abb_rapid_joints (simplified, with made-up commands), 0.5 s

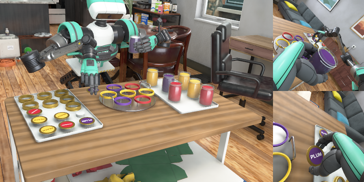R joints 71 64 -36 115 48 -98 60, 569 -332 92, 1 -1 -100, 88 -48 2, 61, tips 15 8 125, 23 84 126, 6 83 125, -10 41 64, -21 39 58. L joints 52 73 -24 132 142 -44 30, 378 58 226, -53 -82 -23, -84 55 -2, 59, tips 16 -11 124, 20 -84 125, 4 -85 125, -13 -85 122, -28 -81 109. Torso joints 120. Base. Camera 1612 -966 580, -70 60 -37, 63 77 6
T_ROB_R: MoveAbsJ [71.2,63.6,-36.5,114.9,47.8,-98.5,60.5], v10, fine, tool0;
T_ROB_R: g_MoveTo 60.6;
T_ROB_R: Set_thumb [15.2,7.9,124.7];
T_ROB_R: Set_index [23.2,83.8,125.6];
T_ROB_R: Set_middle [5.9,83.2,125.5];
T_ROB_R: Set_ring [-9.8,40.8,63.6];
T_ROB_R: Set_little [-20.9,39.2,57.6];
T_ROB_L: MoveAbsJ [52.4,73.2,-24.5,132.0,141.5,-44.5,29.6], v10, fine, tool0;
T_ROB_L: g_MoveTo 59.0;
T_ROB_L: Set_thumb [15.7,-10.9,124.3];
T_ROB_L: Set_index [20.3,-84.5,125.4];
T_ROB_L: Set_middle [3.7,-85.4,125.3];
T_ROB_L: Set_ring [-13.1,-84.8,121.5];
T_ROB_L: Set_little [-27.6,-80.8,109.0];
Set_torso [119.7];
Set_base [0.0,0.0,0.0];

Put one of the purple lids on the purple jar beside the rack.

T_ROB_R: MoveAbsJ [76.2,57.0,-35.3,127.1,55.6,-105.3,57.4], v300, fine, tool0;
T_ROB_R: g_MoveTo 58.0;
T_ROB_R: Set_thumb [15.0,9.6,124.7];
T_ROB_R: Set_index [23.1,83.0,125.6];
T_ROB_R: Set_middle [6.0,81.9,125.3];
T_ROB_R: Set_ring [-9.9,41.0,63.5];
T_ROB_R: Set_little [-20.6,39.2,57.6];
T_ROB_L: MoveAbsJ [59.6,62.6,-39.2,134.4,121.6,-36.9,40.7], v150, fine, tool0;
T_ROB_L: g_MoveTo 44.1;
T_ROB_L: Set_thumb [19.3,-51.9,113.3];
T_ROB_L: Set_index [20.6,-61.4,122.5];
T_ROB_L: Set_middle [4.0,-71.4,123.2];
T_ROB_L: Set_ring [-12.5,-79.4,121.7];
T_ROB_L: Set_little [-27.6,-81.1,109.0];
